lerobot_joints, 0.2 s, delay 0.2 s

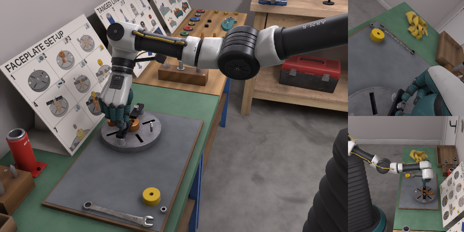R joints 50 35 42 59 -95 -86, 522 -465 92, 0 0 -100, 44 90 0, 9, tips 15 30 124, 15 64 125, 7 43 74, -10 40 66, -22 39 59. Torso joints 428. Base. Camera 520 268 633, -15 -80 -58, -98 19 0
{"j1.pos": 49.8, "j2.pos": 35.4, "j3.pos": 42.2, "j4.pos": 59.1, "j5.pos": -95.2, "j6.pos": -85.7, "grip.pos": 9, "thumb_x.pos": 15.0, "thumb_y.pos": 29.9, "thumb_z.pos": 124.5, "index_x.pos": 15.4, "index_y.pos": 64.0, "index_z.pos": 125.3, "middle_x.pos": 6.7, "middle_y.pos": 43.2, "middle_z.pos": 73.6, "ring_x.pos": -9.8, "ring_y.pos": 40.0, "ring_z.pos": 65.8, "little_x.pos": -21.5, "little_y.pos": 39.3, "little_z.pos": 59.4, "t1.pos": 427.7, "forward.pos": 0.0, "left.pos": 0.0, "turn_left.pos": 0.0}

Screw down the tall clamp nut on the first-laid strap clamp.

{"j1.pos": 45.9, "j2.pos": 36.4, "j3.pos": 48.3, "j4.pos": 61.5, "j5.pos": -93.7, "j6.pos": -79.8, "grip.pos": 1, "thumb_x.pos": 15.0, "thumb_y.pos": 38.2, "thumb_z.pos": 124.6, "index_x.pos": 16.4, "index_y.pos": 55.8, "index_z.pos": 125.5, "middle_x.pos": 6.6, "middle_y.pos": 43.3, "middle_z.pos": 73.7, "ring_x.pos": -9.8, "ring_y.pos": 39.9, "ring_z.pos": 65.8, "little_x.pos": -21.5, "little_y.pos": 39.5, "little_z.pos": 58.8, "t1.pos": 427.7, "forward.pos": 0.0, "left.pos": -0.1, "turn_left.pos": 0.0}
